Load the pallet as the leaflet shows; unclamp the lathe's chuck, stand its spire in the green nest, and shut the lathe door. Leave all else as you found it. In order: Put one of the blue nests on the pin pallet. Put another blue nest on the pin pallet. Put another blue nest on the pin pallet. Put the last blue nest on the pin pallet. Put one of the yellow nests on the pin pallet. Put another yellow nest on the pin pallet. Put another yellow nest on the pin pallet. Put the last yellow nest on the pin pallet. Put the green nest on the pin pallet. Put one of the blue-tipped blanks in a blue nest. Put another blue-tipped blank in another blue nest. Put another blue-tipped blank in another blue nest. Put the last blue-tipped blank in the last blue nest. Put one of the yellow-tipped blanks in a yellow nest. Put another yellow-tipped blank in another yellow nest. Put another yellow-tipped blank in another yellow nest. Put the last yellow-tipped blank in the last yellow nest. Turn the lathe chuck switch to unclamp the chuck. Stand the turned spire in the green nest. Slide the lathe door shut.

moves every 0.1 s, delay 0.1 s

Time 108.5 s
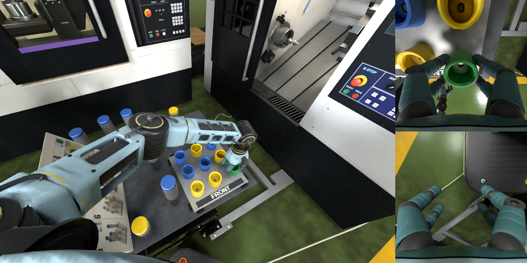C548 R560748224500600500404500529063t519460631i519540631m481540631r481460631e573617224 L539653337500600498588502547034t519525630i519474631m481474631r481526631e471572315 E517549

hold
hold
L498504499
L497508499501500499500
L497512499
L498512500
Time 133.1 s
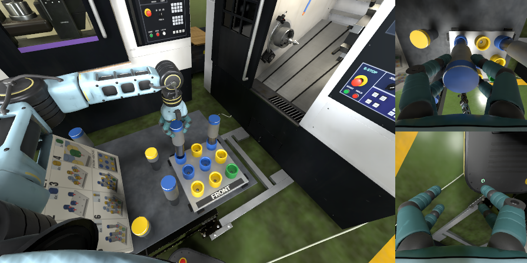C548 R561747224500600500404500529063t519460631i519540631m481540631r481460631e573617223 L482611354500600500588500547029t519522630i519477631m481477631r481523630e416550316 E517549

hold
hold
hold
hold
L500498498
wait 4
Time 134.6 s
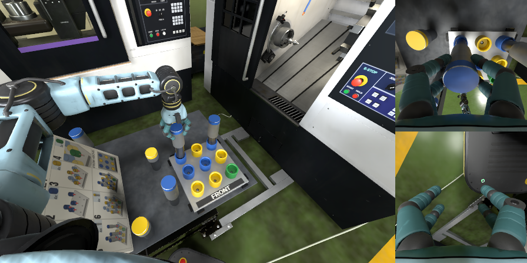C548 R561747224500600500404500529063t519460631i519540631m481540631r481460631e573617223 L481615355501600500588499547029t519522630i519477631m481477631r481523630e415552316 E517549

L500516498
L501514498
L501509498
hold
hold
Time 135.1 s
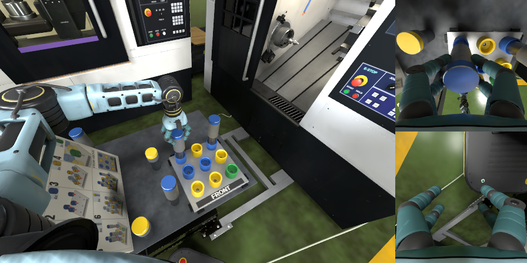C548 R561747224500600500404500529063t519460631i519540631m481540631r481460631e573617223 L481622354501600500588499547029t519522630i519477630m481477630r481523630e416554316 E517549

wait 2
L500501499t500488496i501520493m501520493r501480493
L500500498t500499500i500499500m500499500r500499500
Lt500502500i500498500m500498500r500502500
Lt500504500i500496500m500496500r500504500
Lt499511500i500490500m500490500r500510500
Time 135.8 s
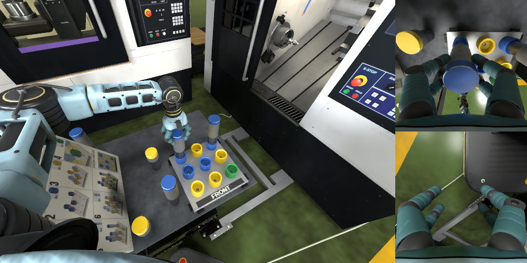C548 R561747225500600500404500529063t519460631i519540631m481540631r481460631e573617224 L481622355501600500588499547033t519524630i519475631m481475631r481525631e416554316 E517549

Lt499515501i500486500m500485500r500514500
L500499499i500489500m500489500r500511500
Lt500505500i500494500m500495500r500506500
L500494499i500499500
L500484499t500499500
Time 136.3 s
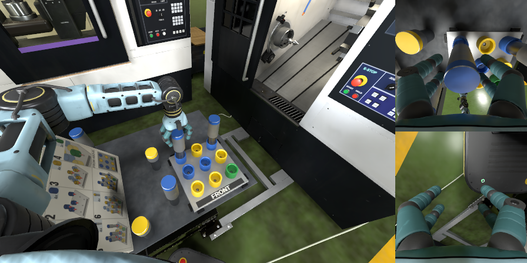C548 R561747224500600500404500529063t519460631i519540631m481540631r481460631e573617224 L481623355501600500588499547060t519539631i519462631m481462631r481537631e416555316 E517549

L500471497500501500500
L499458493500503500500
L499456484499507500500
L498464471498513500500e488485493
L497478460496519500500
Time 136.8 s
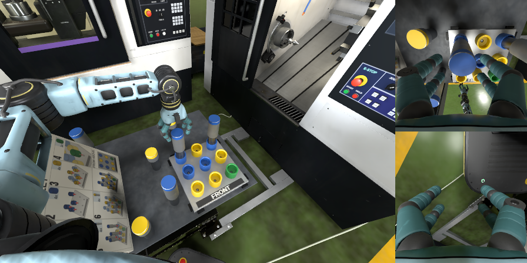C548 R561747224500600500404500529063t519460631i519540631m481540631r481460631e573617224 L481611353502600500590498545060t519538631i519462631m481462631r481538631e414551315 E517549

L496489454495522499500
L496496452495523499500
L496499452495523499500
L496502451495523500500
L496503451495524500500
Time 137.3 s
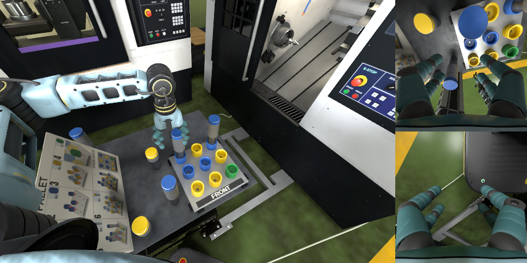C548 R561747225500600500404500529063t519460631i519540631m481540631r481460631e573617224 L480606338502600496598499521060t519538631i519462631m481462631r481538631e408549311 E517549

L496505451495523501500
L497506452495523501500
L497509454495522501500
L497511459495520501500
L498514466496516501500
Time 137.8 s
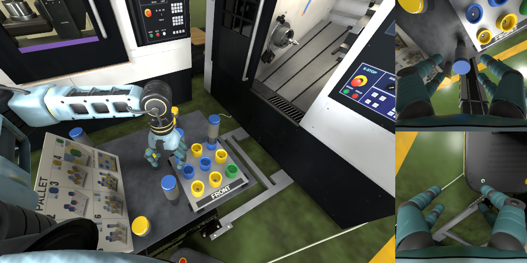C548 R561747225500600500404500529063t519460631i519540631m481540631r481460631e573617224 L479607319499599490599500490060t519538631i519462631m481462631r481538631e404550309 E517549

L498515476497511500500e501503500
L499514485498507500500
L499509492
hold
hold
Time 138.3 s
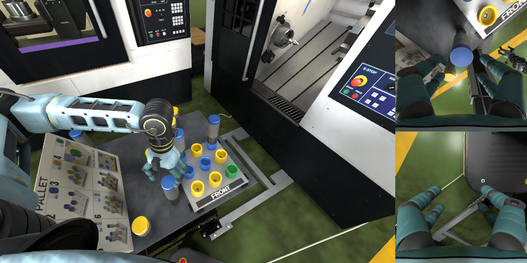C548 R561747225500600500404500529063t519460631i519540631m481540631r481460631e573617224 L478613309496599486596500471060t519538631i519462631m481462631r481538631e404552309 E517549

hold
L501508498
L501518498
L501530498
L500536499501500501500
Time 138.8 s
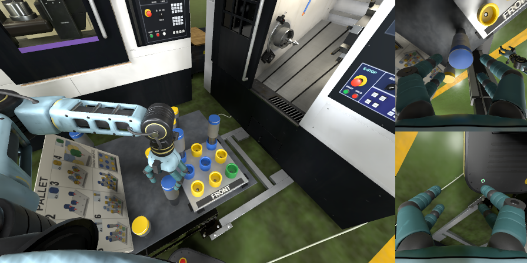C548 R561747225500600500404500529063t519460631i519540631m481540631r481460631e573617224 L478617308496599485596499471060t519538631i519462631m481462631r481538631e405552309 E517549

L500535499
L499530499
L500519499
hold
hold
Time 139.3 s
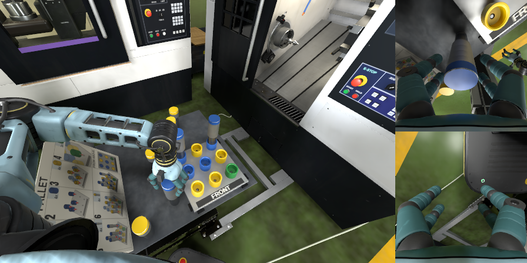C548 R561747225500600500404500529063t519460631i519540631m481540631r481460631e573617224 L478629308495599486596501471060t519538631i519462631m481462631r481538631e406557310 E517549

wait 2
Lt500488500i500512500m500512500r500488500
hold
Lt500488500i500512500m500512500r500488500
Lt500488500i500512500m500512500r500488500
Lt500497499i500505499m500505499r500496499
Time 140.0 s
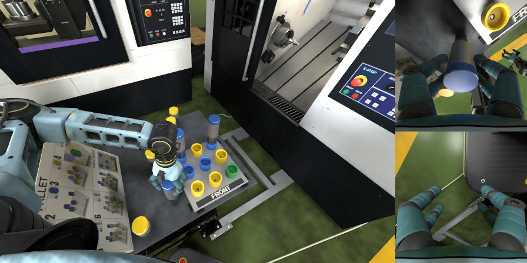C548 R561747225500600500404500529063t519460631i519540631m481540631r481460631e573617224 L478630308495599486596500471038t519527631i519472631m481472631r481528631e406558310 E517549

Lt500490497i500516495m500515495r500485496
Lt500483493i500527489m500526489r500476490
Lt500481493i500529488m500528488r500473489
Lt500481493i500529488m500528488r500472488
Lt499483494i500527489m500526490r500475490
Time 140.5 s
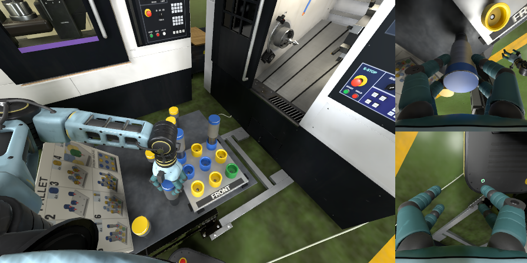C548 R561747225500600500404500529063t519460631i519540631m481540631r481460631e573617224 L478630308495599486596500471031t519523630i519476630m481477630r481523630e406558310 E517549

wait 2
L500488499
L500476500500499500500
L504460506500496500500t500482493i500529487m500528488r500473488
L509448515500493500500t500479492i500533485m500532485r500469486
L516449529501488500500t500477490i500536482m500535482r500466483e510480509
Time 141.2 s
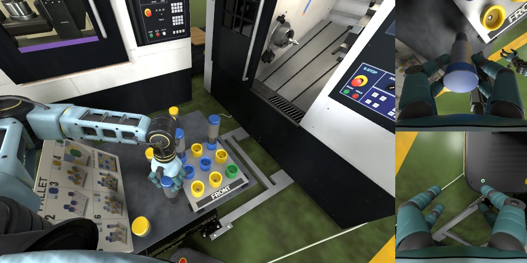C548 R561747224500600500404500529063t519460631i519540631m481540631r481460631e574617224 L478622309496599486596500473031t519523630i519476630m481477630r481523630e406556309 E517549

L522455542501483500500t499476490i500538480m500536481r500465482e518482513
L526465551501479500500e524486516
L527472554501478499500e527490516
L524484548502480499500e526494514
L520495540502483499500e523498512
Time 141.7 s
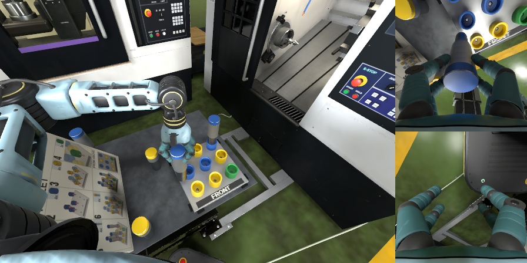C548 R561748224500600500404500529063t519460631i519540631m481540631r481460631e573617223 L487608327499599486600500497031t519523630i519476630m481477630r481522630e412550314 E517549

L513506526502489500500e517502508
L507512514e510505505
L503510505501497500500e505504502
L501505500
hold
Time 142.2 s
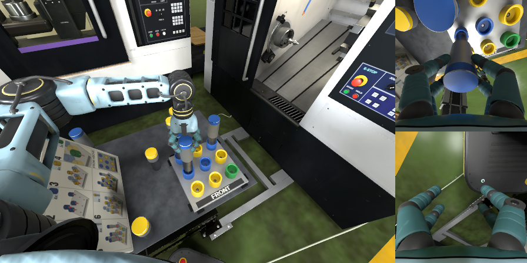C548 R561747224500600500404500529063t519460631i519540631m481540631r481460631e573617223 L491611336501599487600501510031t519523630i519476630m481477630r481522630e419551317 E517549

L500498498
hold
hold
L500502498
L500507498
L500513498501500500500
